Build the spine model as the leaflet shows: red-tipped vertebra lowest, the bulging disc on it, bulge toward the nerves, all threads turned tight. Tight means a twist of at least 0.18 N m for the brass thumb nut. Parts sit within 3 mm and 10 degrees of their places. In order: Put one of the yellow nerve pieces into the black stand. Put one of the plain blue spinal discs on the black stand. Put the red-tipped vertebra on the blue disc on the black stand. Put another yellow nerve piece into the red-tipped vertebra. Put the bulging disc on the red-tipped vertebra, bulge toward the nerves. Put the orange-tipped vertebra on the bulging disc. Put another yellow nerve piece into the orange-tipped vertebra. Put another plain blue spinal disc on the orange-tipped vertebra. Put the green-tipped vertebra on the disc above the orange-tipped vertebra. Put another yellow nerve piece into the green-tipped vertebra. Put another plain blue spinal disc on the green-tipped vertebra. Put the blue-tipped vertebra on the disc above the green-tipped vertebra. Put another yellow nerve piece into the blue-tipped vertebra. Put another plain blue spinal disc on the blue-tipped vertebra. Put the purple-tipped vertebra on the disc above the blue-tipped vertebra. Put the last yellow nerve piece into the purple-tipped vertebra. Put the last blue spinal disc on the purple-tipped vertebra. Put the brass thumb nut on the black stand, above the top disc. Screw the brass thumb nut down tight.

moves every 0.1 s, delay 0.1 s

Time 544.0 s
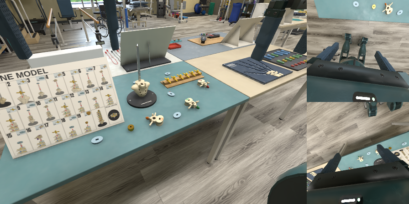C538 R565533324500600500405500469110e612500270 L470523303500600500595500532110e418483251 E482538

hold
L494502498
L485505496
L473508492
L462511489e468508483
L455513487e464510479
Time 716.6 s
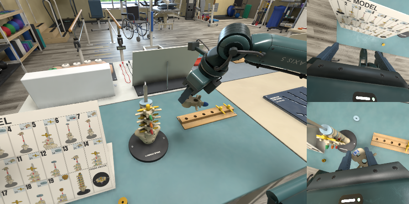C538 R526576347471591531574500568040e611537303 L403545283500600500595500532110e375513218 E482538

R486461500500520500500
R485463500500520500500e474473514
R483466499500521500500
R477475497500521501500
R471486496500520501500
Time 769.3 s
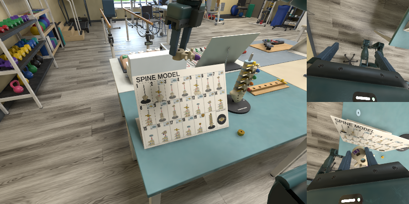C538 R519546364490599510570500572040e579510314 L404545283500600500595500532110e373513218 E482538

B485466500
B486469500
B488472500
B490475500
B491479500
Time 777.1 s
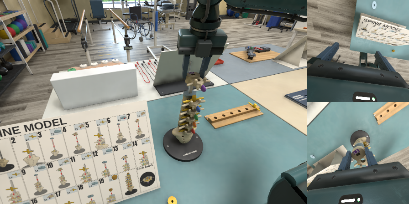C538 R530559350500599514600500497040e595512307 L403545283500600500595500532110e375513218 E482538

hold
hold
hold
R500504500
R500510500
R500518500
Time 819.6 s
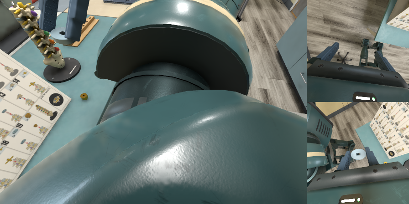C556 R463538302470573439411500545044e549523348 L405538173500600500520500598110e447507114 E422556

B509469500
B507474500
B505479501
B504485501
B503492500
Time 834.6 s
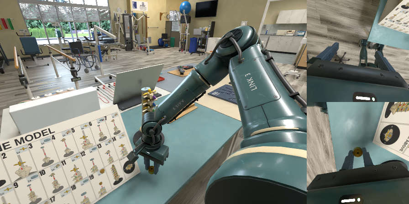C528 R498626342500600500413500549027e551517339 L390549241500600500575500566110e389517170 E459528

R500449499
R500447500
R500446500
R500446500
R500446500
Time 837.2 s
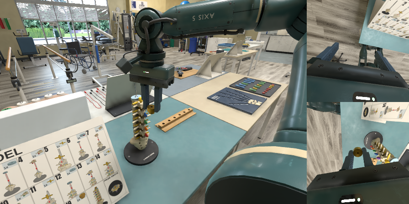C528 R499560342500600500413500549027e569499317 L390549241500600500575500566110e388517168 E459528

B513475501
B510481500
B506488500
B504495500
B509496500
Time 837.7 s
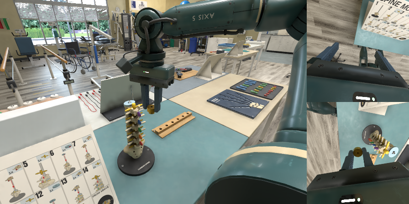C528 R498560342500600500413500549027e570499319 L390549241500600500575500566110e388517170 E459528

B523491499
R499501502 B537484500
B544480500
R499501502499500500500 B541481500
B531486499
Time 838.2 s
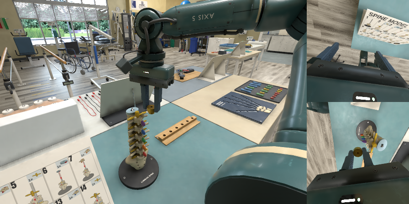C528 R498560342500600500413500549027e571499316 L390549241500600500575500566110e390517167 E459528

B515493500
hold
hold
hold
hold
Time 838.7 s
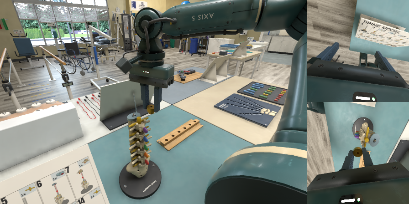C528 R498560342500600500413500549027e570499320 L390549241500600500575500566110e388517170 E459528

hold
hold
R499499500500498500500
R497498502500494500500
R494496503500489500500
R492494504500485500500
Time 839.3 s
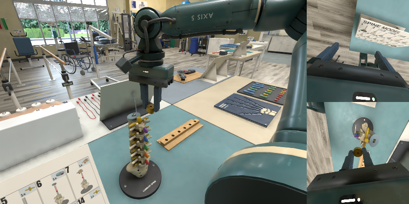C528 R498560342500600500411500545027e569499320 L390549241500600500575500566110e389517170 E459528

R490494504500482500500
R489494505500481500500
R488496506500480500500
R488498507500480500500
R488500507500480500500
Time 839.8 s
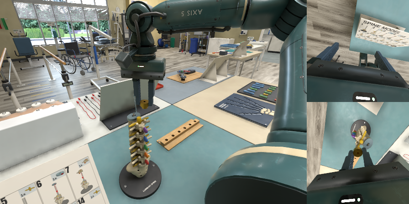C528 R493557345500600500401500515027e564499323 L390549241500600500575500566110e389517170 E459528

R488501507501480500500
R487500508501480500500
R487500508500480500500
R488501508500480500500
R488503508500480500500
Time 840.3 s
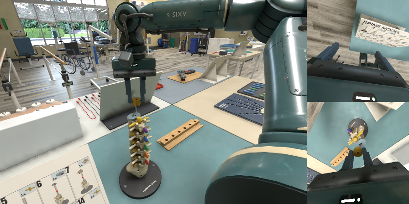C528 R487557348500600500402500482027e558500326 L390549241500600500575500566110e389517170 E459528

R488505508500481500500e489508509
R488507507500480500500e491514513
R490507507500481501500e493513512
R492507506500483500500e493508508
R493505505500488500500
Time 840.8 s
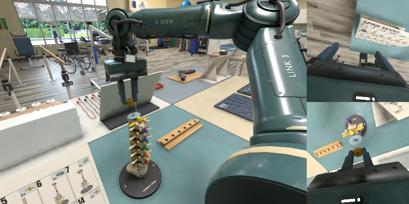C528 R480560353500600500416500446027e552505331 L390549241500600500575500566110e389517170 E459528

R495503503500492500500
hold
R500500500
hold
hold
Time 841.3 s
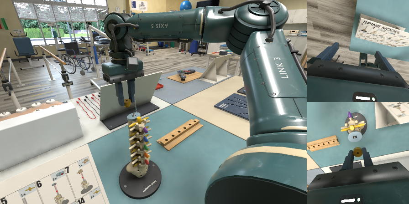C528 R478561354500600500424500435027e550506333 L390549241500600500575500566110e389517170 E459528

hold
hold
R500500500
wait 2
R504501496
R508502491
R512504487
R513505484
R510506488
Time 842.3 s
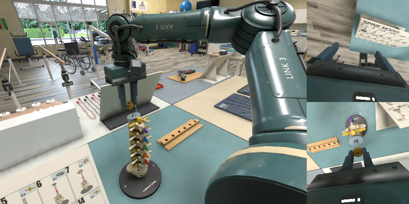C528 R481562351500600500424500435027e554507332 L390549241500600500575500566110e389517170 E459528

R506507493
R502506498
R501505499500501500500
R501505499500508499500
R501505499499515499500
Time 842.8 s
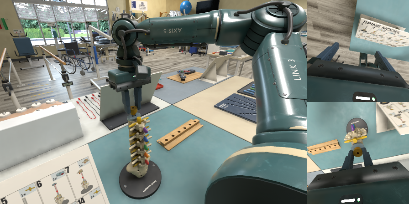C528 R484564348500600500424500435027e558507332 L390549241500600500575500566110e389517170 E459528

R501505500499520499500
R500505500499521500500
R500505500500520500500
R499502500500518500500
R499500500500512500500
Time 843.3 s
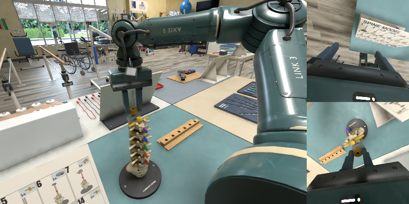C528 R484565347500600500407500463026e557505330 L390549241500600500575500566110e388517170 E459528

R499497500
hold
hold
hold
R499497500500512500504
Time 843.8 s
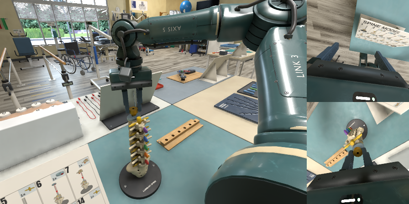C528 R484565347501600500404501473026e557504330 L390549241500600500575500566110e389517170 E459528

R499497500500525501500
R499497500500539501500e498494495
R499498500500549500500e499499499
R499498500500556500504e500500500
R499498500500557501500e500501501
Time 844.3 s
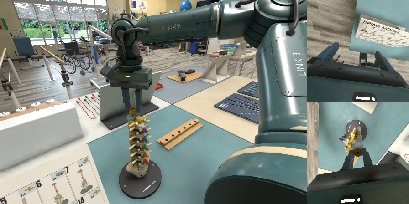C528 R484564347501600500406501533025e556503328 L390549241500600500575500566110e389517170 E459528

R498498500500557501500e500498499
R498499500500557501500e500499500
R498499500501557501500e500501501
R498499500500557501500e500501500
R498499501500557501500e500500500
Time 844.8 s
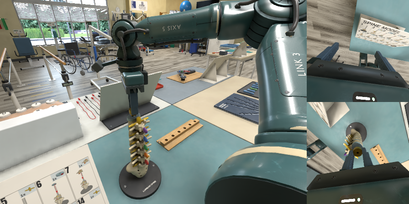C528 R484565347501600500479501598025e556503329 L390549241500600500575500566110e388517170 E459528

R498499501501557501500e499499499
R497499501501557501500e500502501
R497499501501557501500
R498499502501557501500e500500500
R498500502501557501500e501501501
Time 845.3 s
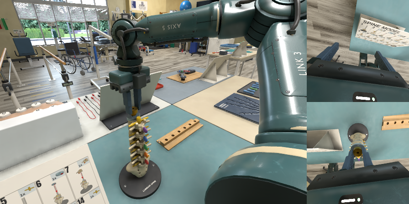C528 R484564347500600499572500569025e556502328 L390549241500600500575500566110e388517170 E459528

R498500502501557501500e501503502
R498500502501557501500e499499500
R498500502500557501500e500500500
R498500502500557500500e499498499
R499500502501557500500e500500500
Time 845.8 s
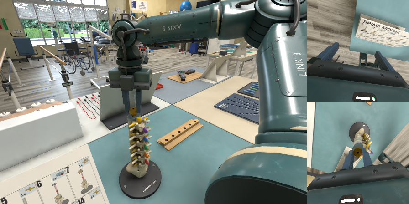C528 R484565347500600499597500475025e557503328 L390549241500600500575500566110e389517170 E459528

R499500502501557500500e501501501
R499500502500557500500e500500500
R499500502500555501500
R499501502501546500500
R500501502501534500500
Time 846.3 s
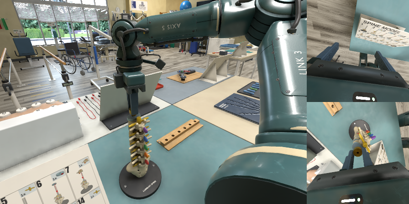C528 R484565347500600500540500408025e556502328 L390549241500600500575500566110e389517170 E459528

R500501501500518500500e500498498
R500501501500507500500
hold
hold
R500501501500499500510
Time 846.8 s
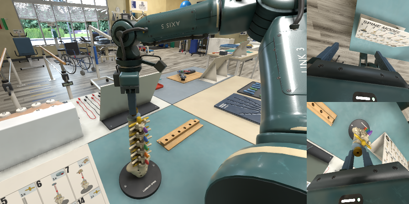C528 R484565347500600500509500400025e555500326 L390549241500600500575500566110e389517170 E459528

R500501501500499500508
hold
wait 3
R501500499500498500500
R501500499500486500500
R500500500500471500500
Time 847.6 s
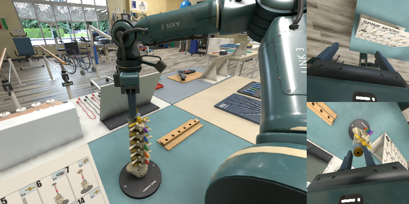C528 R484565347500600500511500401033e556500326 L390549241500600500575500566110e389517170 E459528

R500500500500457500500
R500500500500448500500e505514510
R500500500500443500500
R500500501500443500500
R500500500500442500500e503512508
